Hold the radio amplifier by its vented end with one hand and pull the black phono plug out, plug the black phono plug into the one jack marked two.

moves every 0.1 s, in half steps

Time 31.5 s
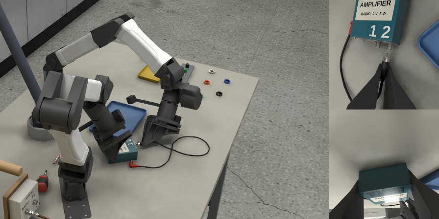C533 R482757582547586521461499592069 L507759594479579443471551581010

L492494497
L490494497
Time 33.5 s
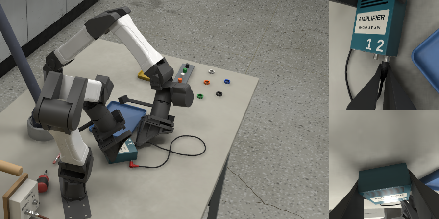C533 R482758581546586520460500592069 L501759592480571433474562574010

L279448463486534593500
R502550444
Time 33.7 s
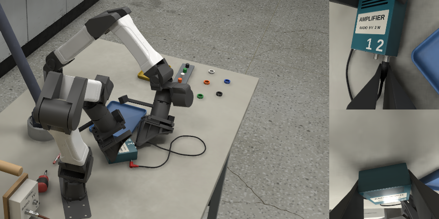C533 R482758581546586520460500592069 L501759592480570431474564573010

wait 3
R501542454480506501500 L325456468491528573500
R501534464484506499500 L374468471492522553500
R502524476488504499500 L418486480494516534500
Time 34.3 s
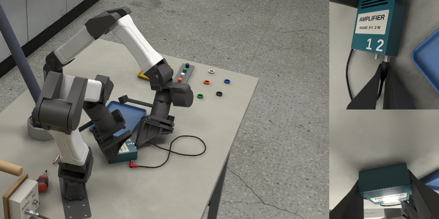C533 R482758581546586520460500592069 L502759592481570432474564573010

R501514486494504498500 L461498487495510518500
R501506492496502500500 L490502495496504506500
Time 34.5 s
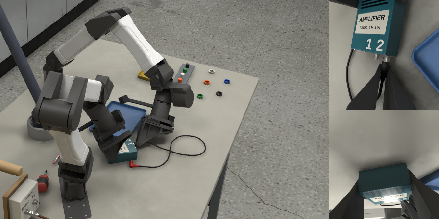C533 R482757581546586521460499592069 L503759592481570432475564573010

R502504496498502500500 L508504501498500500512
R500504498 L512506501498500500500
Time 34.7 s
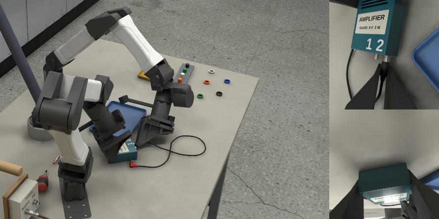C533 R482757582547586521461499592069 L504759592482570431475565572021

L508508505
hold
